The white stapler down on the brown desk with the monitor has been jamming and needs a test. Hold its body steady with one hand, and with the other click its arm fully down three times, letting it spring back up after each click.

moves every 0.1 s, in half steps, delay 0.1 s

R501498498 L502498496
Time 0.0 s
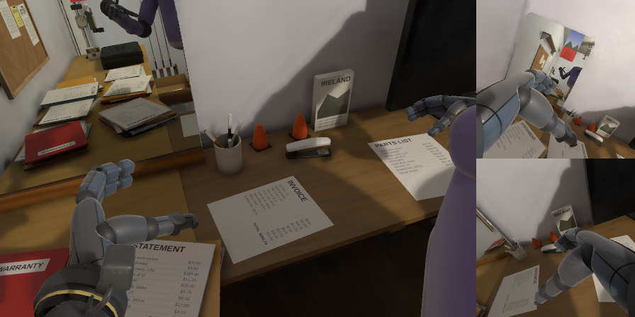C538 R597605405413549494502516599083t517489604i526592607m507592607e638517413 L473564313550535579579520442082t517511604i526408607m507408607e517593221

R497498501501498503500 L503498499497500501500
R490496508502494505500 L503500499493500501500
R476498520502488510500 L505502502488500501500
R459498532503480517500 L508506506481498502500
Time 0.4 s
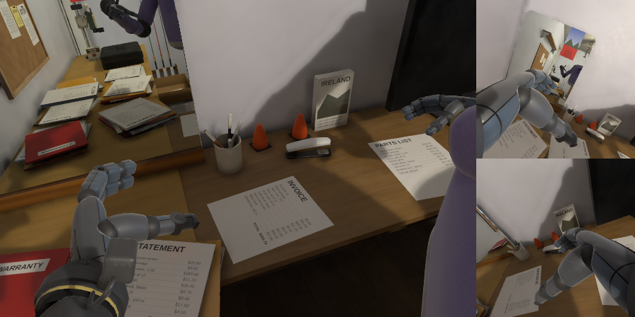C538 R595605406412546491498515599083t517489604i526592607m507592607e638517413 L474565314550538578579518441082t517511604i526408607m507408607e516593221

R451498539506476520500 L512506508477498503500
R446498546506474520500 L511506509474500504500
R445498548504476520500 L511508509474500504500
R446498546505478518500 L511508509474498504500
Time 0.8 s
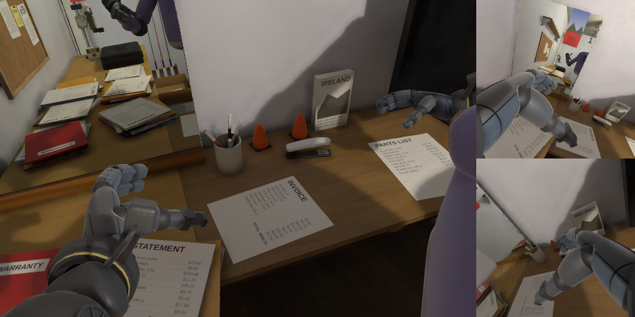C538 R584605415409533476478510597083t517489604i526592607m507592607e640520412 L476567316548552570579509439082t517511604i526408607m507408607e512590221

R450498543507480514500 L514508508474498504500
R453496540504482511500 L513510510474498504500
R459496536503484508500 L513510510473498505500
R463496534504488506500 L515510511473500505500
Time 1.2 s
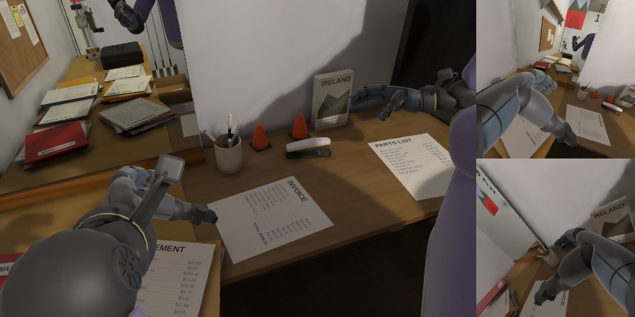C538 R573605425410525463463504593083t517489604i526592607m507592607e645527411 L478570319546566559580499440082t517511604i526408607m507408607e507586224

R466496531503492503500 L516512514476500504500
R469496530503492503500 L516514514476498504500
R471496531504494502500 L516514514473498505500
R471496531503496497500 L518514515473500507500
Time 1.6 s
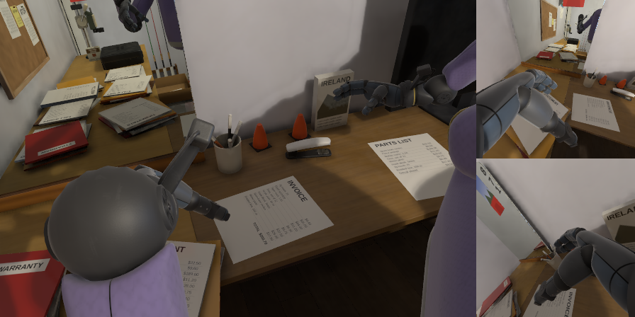C538 R565605432413523457456501590083t517489604i526592607m507592607e648537409 L481574322542578545581490442082t517511604i526408607m507408607e503582229

R467494533502498495500 L519516517474500508500
R464492536504500491500 L519518517475500506500
R463494538507504485500 L521522521475500506500
R467494538506510481500 L527526523476502509500
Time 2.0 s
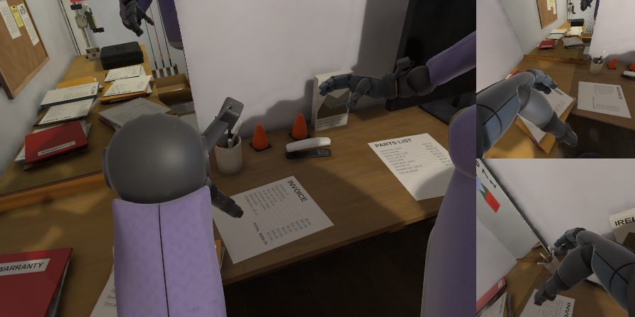C538 R557605440415529457455501589083t517489604i526592607m507592607e648543408 L485578326538588528581482445082t517511604i526408607m507408607e500578237

R474494532505514480500 L531532527478504510500e488476532
R482492525505514478500 L535536534480506511500e479466526
R487492518507514479500 L535542534486508511500e490476526
R490494513506514481500 L539544535496510509500e508498526
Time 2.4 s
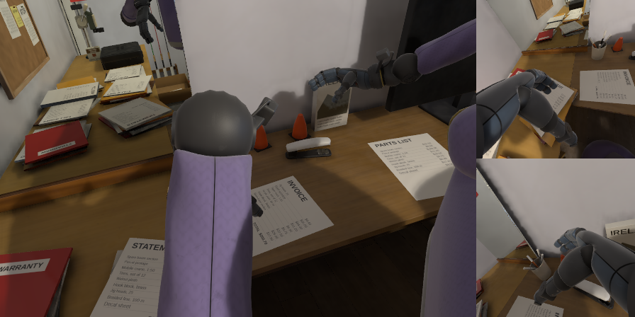C538 R552605448417544466464504593083t517489604i526592607m507592607e646543408 L492587333532594512581480445082t517511604i526408607m507408607e498573244

R490496507505512485500 L540542533504514506500
R494494504504512486500 L537540530509516504500
R497494501504510486500 L530534527515516500500
R501494503504510486500 L526530521519516498500
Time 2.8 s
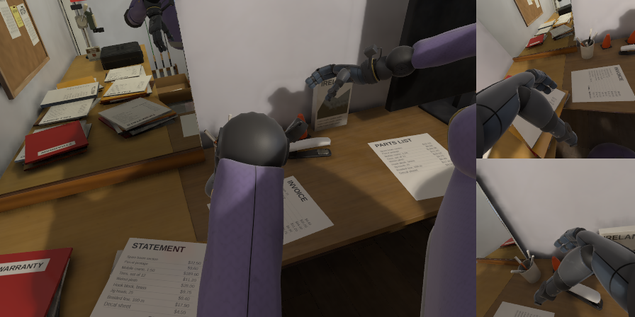C538 R550605451420555476474504596083t517489604i526592607m507592607e649550405 L499596341529595512575485436082t517511604i526408607m507408607e500575248

R499492506504512486500e501568465 L521526516521516498500
R501492507504514486500 L518522515521514497500
R502494505506514487500 L518520515520514496500
R500494504506514487500 L517518512520514494500
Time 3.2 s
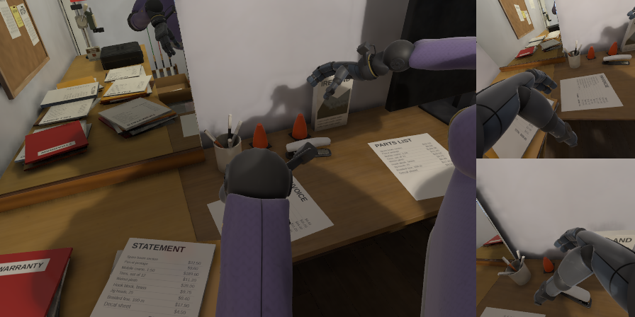C538 R550605453424563485483503598083t517489604i526592607m507592607e650564398 L504602345533592522567494426082t517511604i526408607m507408607e504580245

R500496504505514485500 L513516510520514494500
R499494502505514485500 L512514508519512493500
R499494502504512486500 L510510507515510496500
R502496501504510491500 L507508503512508497500
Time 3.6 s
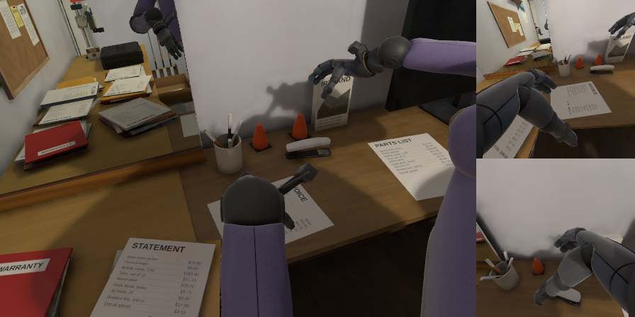C538 R550605454431572495494501600083t517489604i526592607m507592607e647570395 L507606348540586531559502419082t517511604i526408607m507408607e507584242

R503496499502506495500 L504502500
hold
hold
L501498498
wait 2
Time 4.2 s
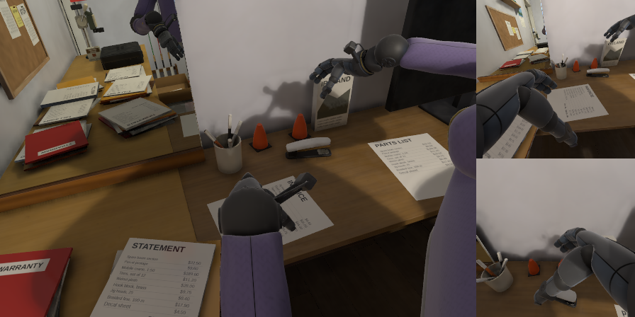C538 R550605455433575498497500600083t517489604i526592607m507592607e645572394 L507607349541585533557504418082t517511604i526408607m507408607e508585241

R501494494
hold
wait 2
R502500496 L501500498
R502508496e493526492 L502508496e503514503
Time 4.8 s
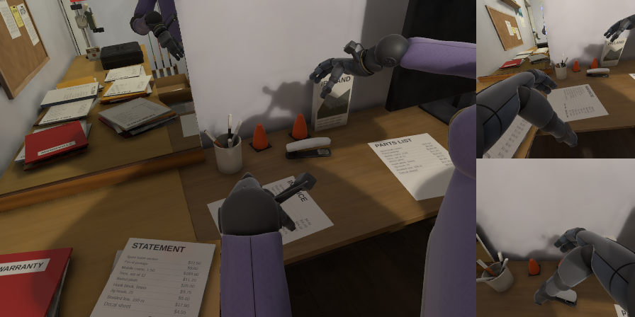C538 R550605455433575498497500600083t517489604i526592607m507592607e645572394 L507607349541585533557504418082t517511604i526408607m507408607e508585241

R502520496e487548485 L502520496e507532503
R499530497e485562484 L501534498e511546505
R501540498e485564484 L501542498e511550505
R501548498e485566484 L502548496e510554502
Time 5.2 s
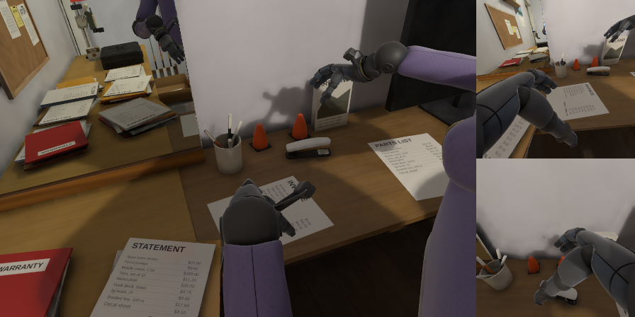C538 R550609454433575498497500600083t517489604i526592607m507592607e644580392 L507612349542585533557504418082t517511604i526408607m507408607e509591242

R501544498e486562487 L502544496e507552503
R502538496e489556491 L501540498e505550504
R502536496e492552494 L501536498e502548505
R501542498e490554493 L501540498e503550503
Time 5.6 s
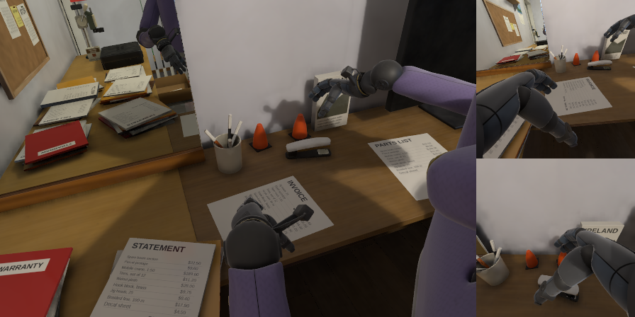C538 R550620454433575498497500600083t517489604i526592607m507592607e641594388 L507623349541585533557504418082t517511604i526408607m507408607e511602242

R501540498e488554492 L501542498e503550503
R501538498e490552493 L502542496e503550503
R502536496e490550493 L502538496e501548503
R502534496e490548493 L501534498e500546504
